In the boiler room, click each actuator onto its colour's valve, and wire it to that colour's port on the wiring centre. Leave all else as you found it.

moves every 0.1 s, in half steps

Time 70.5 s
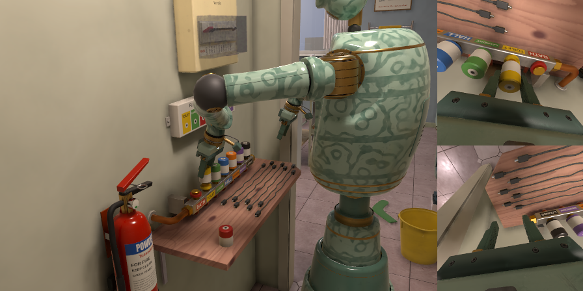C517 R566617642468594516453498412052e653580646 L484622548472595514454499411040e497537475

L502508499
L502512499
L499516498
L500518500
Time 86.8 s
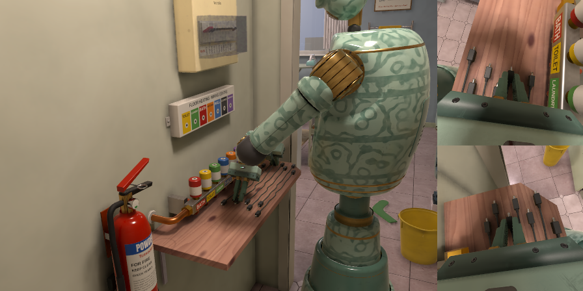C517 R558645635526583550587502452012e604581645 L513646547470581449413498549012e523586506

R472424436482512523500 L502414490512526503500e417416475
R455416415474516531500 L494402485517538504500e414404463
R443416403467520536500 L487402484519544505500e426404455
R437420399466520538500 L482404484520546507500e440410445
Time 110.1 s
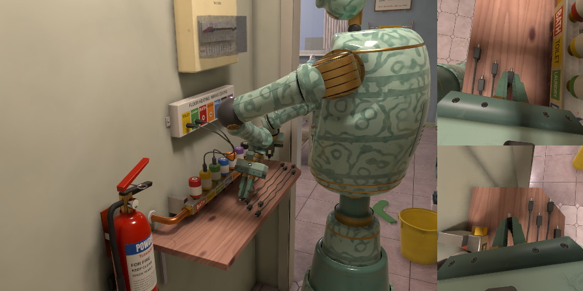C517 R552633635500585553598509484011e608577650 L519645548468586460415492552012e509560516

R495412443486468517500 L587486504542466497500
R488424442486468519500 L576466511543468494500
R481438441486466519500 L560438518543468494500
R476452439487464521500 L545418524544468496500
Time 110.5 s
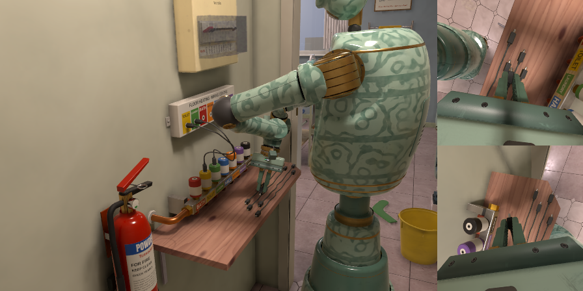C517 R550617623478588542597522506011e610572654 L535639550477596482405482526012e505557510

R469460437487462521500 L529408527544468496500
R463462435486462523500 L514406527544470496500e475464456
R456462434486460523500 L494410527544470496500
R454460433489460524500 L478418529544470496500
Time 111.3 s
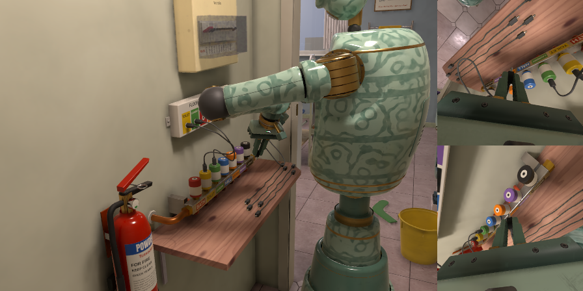C517 R535600599438578508572552545011e608572653 L532610562475592531405483474012e498548491

R468434451493470525500 L444490531544470516500
R465432454493472525500 L440494532544468516500
R453430466493472525500 L432494534541468515500
R439434480494472522500 L425496539540468513500e512534486
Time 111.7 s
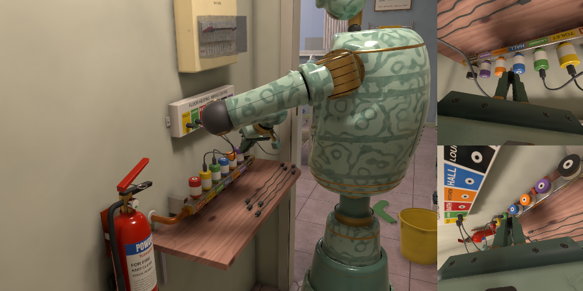C517 R528586589425566490551566556011e604568654 L520608568457576549416486448012e500556485

R420444506495478518500 L422496540535472507500e508520492
R409458526495484513500 L423498540529476503500e505512496
R422472531498490510500 L440502528520484500500
R448484525 L464506518511492500500
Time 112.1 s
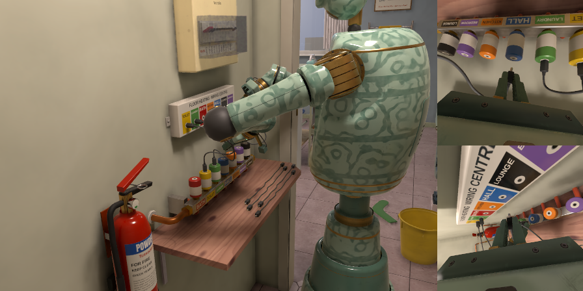C517 R510574591420556476533573561011e601563656 L503607577444561556428498430012e501559484

R476492515499498503500 L485506506
hold
R501500502
hold
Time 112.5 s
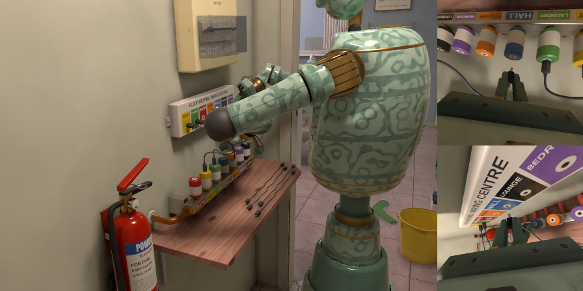C517 R506573593420554475531573560011e600562656 L501608578443560556429499430012e502560484

hold
hold
R498498501499500498500 L503508501
R493494505499498498500 L505518502
R490494507 L504522500
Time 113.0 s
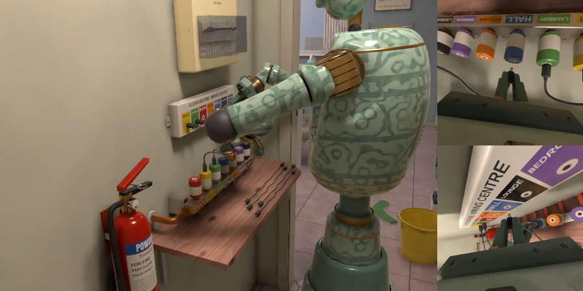C517 R505573593421555474531573561011e600561656 L502610578443560556429499430012e502561484

R488498507 L502518499
R489500505 L500514500
R489500505 L501510502
R491498504 L503508501
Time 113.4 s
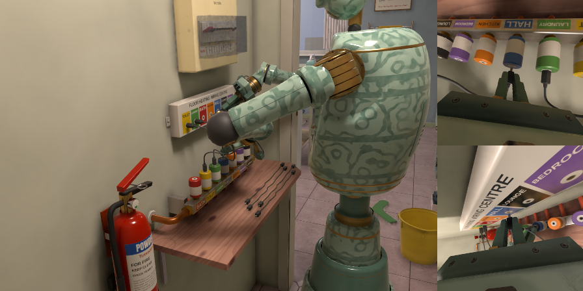C517 R503573594421555474531573561011e599561656 L502613578443560556429499430012e503563484

R491500504 L502510499
R486500508 L500518500e500502504
R477500512501502502500 L499526498498500496500
R463500520502506506500 L500538500495500493500
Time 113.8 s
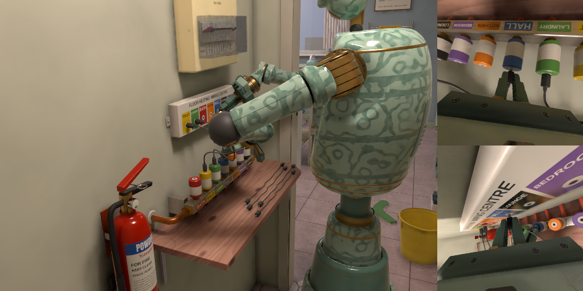C517 R502572595421555474531573560011e598560656 L502615578442559557429499429012e503563485

R450502526503510507500 L498548501491500489500
R451502523503510507500 L500548500
R457502521503508507500 L500538500
R481502511502502504500 L500522500494502492500
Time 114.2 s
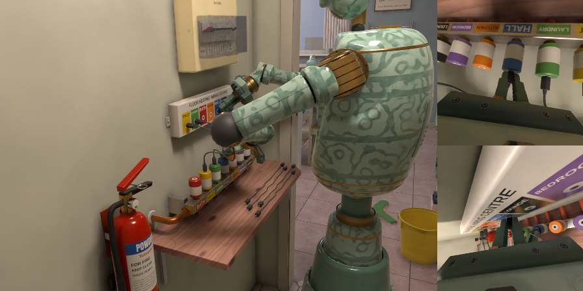C517 R500573596420555475532573560011e597561655 L502616578442559556430498429012e504564485

R496500502500498500500 L502506499498502494500
R500500500 L502502499498502496500
hold
L499500498
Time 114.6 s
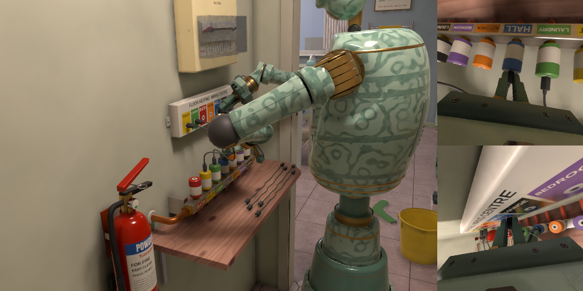C517 R500573596421555474531573560011e598560656 L502616578443560557429499430012e503565484

hold
R498500501500500500513 L500500500499500498512
hold
L500500500
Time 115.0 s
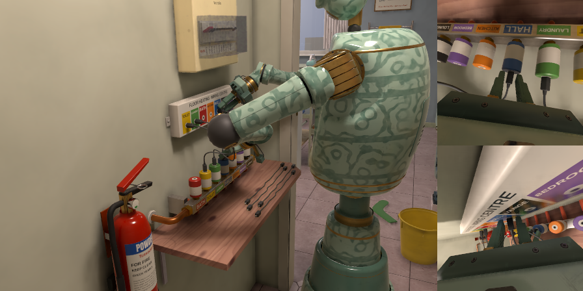C517 R500573596421555474531573560024e598560656 L502616578444560556429500430024e503564484

R501500497
R504498498 L503498497
R516488502500502500500 L514496487498502501500e498494496
R530474509501506497500 L528494475494504501500e496492491
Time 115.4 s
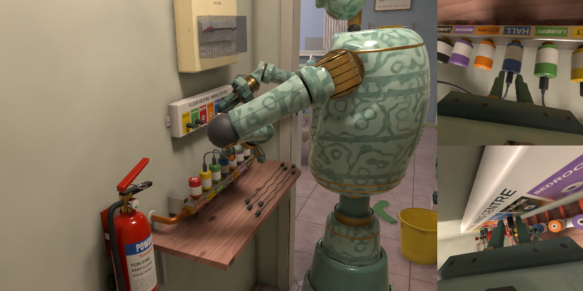C517 R502571596421555475532573560024e598560656 L504616577444561556428499430024e503564484

R555466522502516490500 L552494460485512496500e495488483
R574466536504526485500 L572496449476520491500e493482479
R583478551505532482500 L583500451471528484500e489474485
R583498560506536478500 L586506457466534482500e486468497
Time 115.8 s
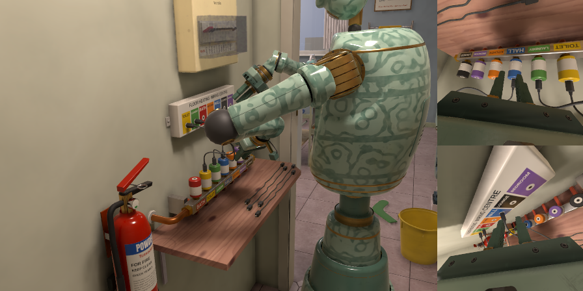C517 R517566604424564491550567554024e604552661 L518615567458574553418494443024e502560480

R580516564505540476500 L578510460463536481500e487464510
R574528562507542475500 L572512460460534482500e486462519
R568550556509542475500 L561512459459532485500e488460529
R562568552509542475500 L548514460456532489500
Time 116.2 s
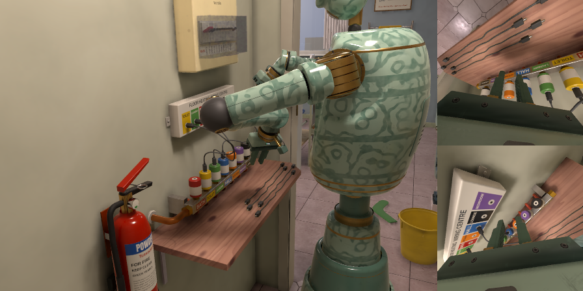C517 R532574616437576514574555539024e610547664 L532618558478590537406491466024e499553483

R557584547508542473500 L537522464454532494500
R553594542508542473500 L530528469453530496500
R550600540508542473500 L531538476454528498500
R550600535508540473497 L531546480452528501500
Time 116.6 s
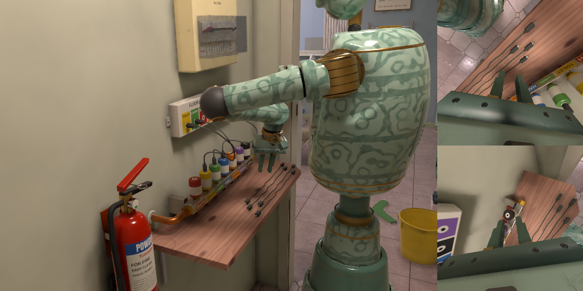C517 R542594625459585534591537516024e610550664 L538624553486598510401486491024e499548495

R551598532509540475500 L529552487453528503500
R552600530509540475500 L527554493453528503500
R549600529507540475500 L517556499453528503500
R549600527508540477500 L501552502454528505500
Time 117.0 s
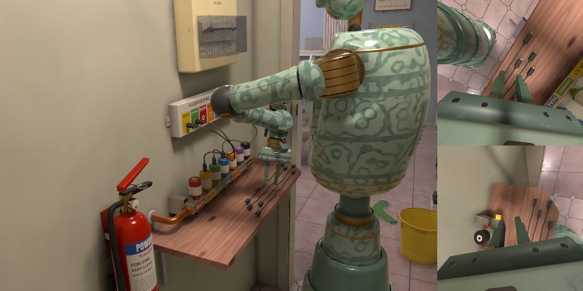C517 R552615632487588546597520490021e607557661 L542636551482596479402485516024e505551514

R549598529509542476500 L477546508454528505500
R549598529509540476500 L455538513455528502500
R547592528508538479500 L435528515458528498500
R543584525507536482500 L425518517463526496500
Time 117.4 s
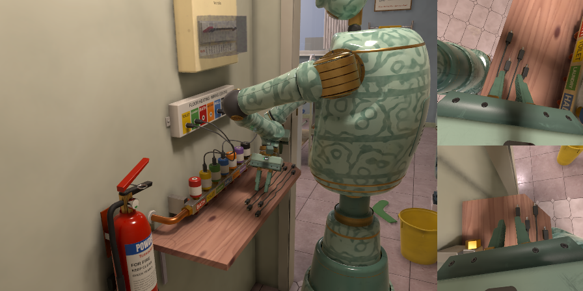C517 R562635638515585551593506463021e605565656 L532643554475586455408494539024e514556526

R534562518507528486500e496534480 L434508513472520497500
R523540512504518489500 L449502509482514499500
R511518506502508495500 L473500503491506499500
hold
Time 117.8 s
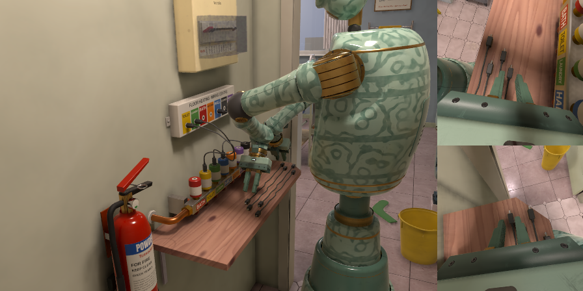C517 R566643640527582551588501452021e604570653 L523644556473580446411501546024e518558530

hold
hold
R500500500
L499502498
R505508507 L495510493
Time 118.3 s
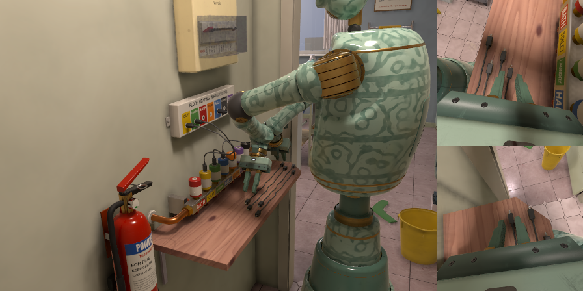C517 R566643640527582551588501452021e604570653 L523644556473580447411501546024e518558530

R510518513 L490518487501498502500
R510524513 L490522487
R506526508 L493524490
R504524505 L497524493
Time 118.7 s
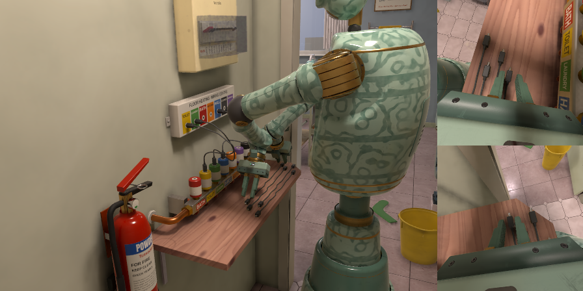C517 R567647643527582551588501452021e606572653 L522648554473580447411500545024e518561528

R503520503 L498522494
R503512501
L500504500
hold
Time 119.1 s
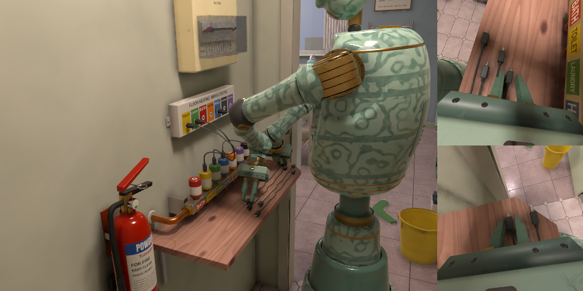C517 R568651643527582551588501452021e606573652 L521651553473580447411500545024e519563527

hold
R499498498500500500479 L502500499500500500476
hold
hold
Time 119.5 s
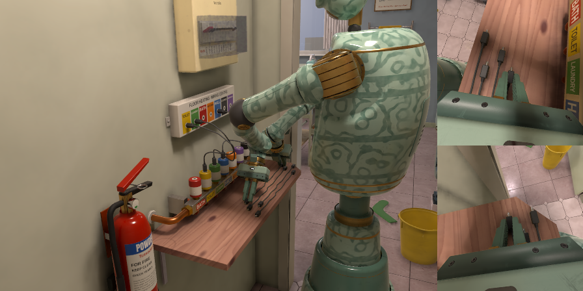C517 R568650643527582551588501452012e606573652 L521651553473580447411500545012e519564527

R500500500
hold
hold
R503482497 L502484499
R502462490498498501500 L508468499503498501500
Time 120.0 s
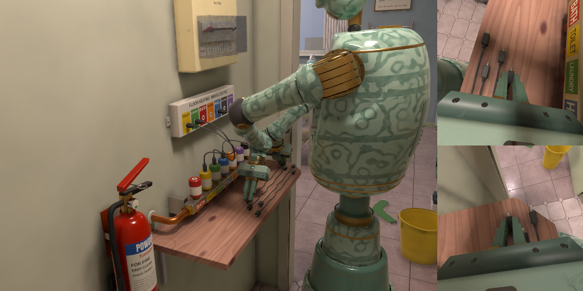C517 R568649643527582551588501452012e606572652 L522651553473580447411500545012e518563527

R498434479495492504500 L519466494508494503500
R491414465493484505500 L534474488516488506500
R484398448489474509500 L543488479524482509500
R478394438486468513500 L546498471530476509500e472492466
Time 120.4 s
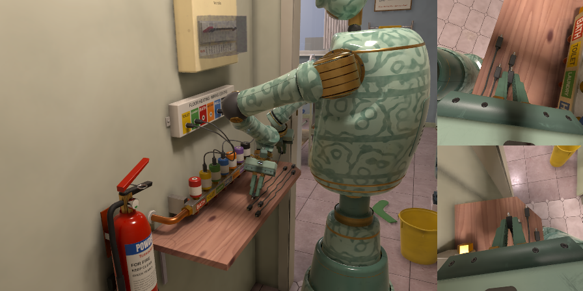C517 R566630634514586548594504466012e607565657 L529645550473585456407489536012e514557525

R474394429484464513500 L535500459534474509500e464494448
R466400421483462512500 L517492449538472508500e456488428
R459408415483460512500 L496484434541472504500
R458416412483458512500 L478476423542474502500
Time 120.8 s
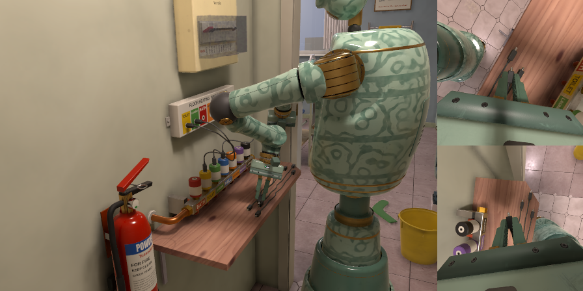C517 R560612621496591541599510488012e601556659 L532644540475593473404478516012e505555510

R458418412481458512500 L464464422544474501500
R458416418479460511500e461480486 L456454428545474498500
R461412425478462509500 L448444435545476498500
R465410428477462508500 L444438441544478496500
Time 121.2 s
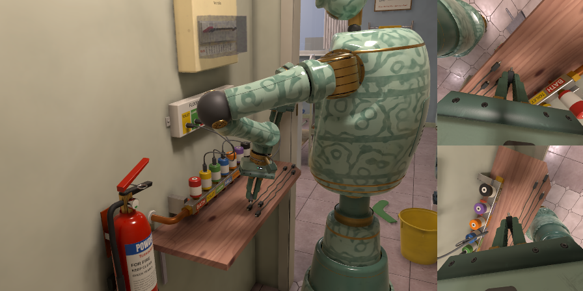C517 R551592602477595521596519518012e592550656 L522633524479598503403479488012e498547474

R462410427478462509500 L446434449547480497500
R457416425480462513500 L449436457547480497500
R450426419484464518500e449500463 L456440469548482499500
R442436412489466524500e441512449 L463444479548482501500
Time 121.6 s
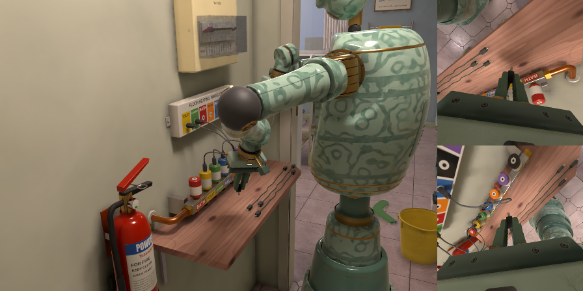C517 R541575585465593502586532540012e583546652 L512620517478592533406489469012e511539437

R432448403493466529500e434524433 L472448490549482503500
R423456398495468535500e436538421 L477452497549482503500
R412468403497470538500e448566414 L467458510548482505500
R401480416498470542500 L451462523544480507500
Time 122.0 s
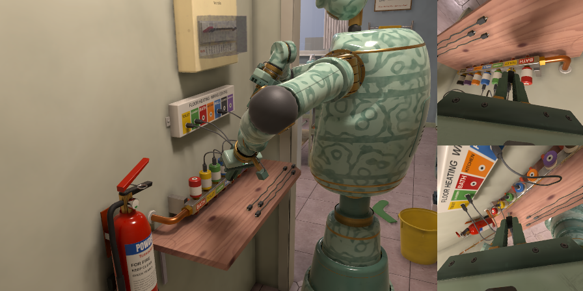C517 R525567565444582489565551557012e570553636 L506611517469575558411499454012e526537421

R390502452500474541500 L423470540535480511500
R386520488501480539500 L400478552524482511500
R395532519503486533500 L393488559516484511500
R409534532504490529500 L401494553508486509500e445514559
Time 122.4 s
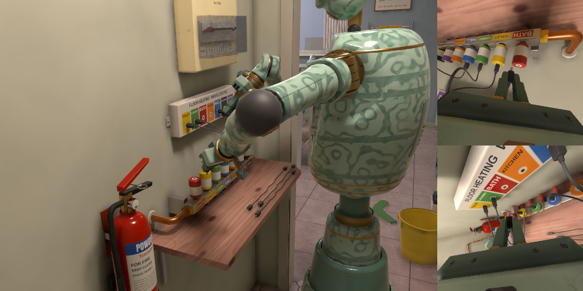C517 R502570563428567481542563565012e573572625 L486608527457562565417501444012e520540427

R434528528502494521500 L427502538504488509500e457508547
R457518521502496514500 L456504523e473508533
R479510511 L479504511
hold
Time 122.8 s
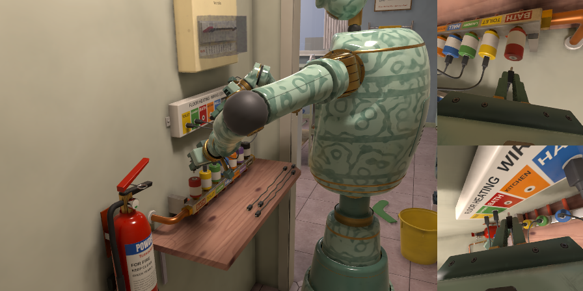C517 R494573566423561480534566567012e576575627 L477608532452560564420499440012e514541434

R501502502
hold
hold
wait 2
R495500504 L502506499
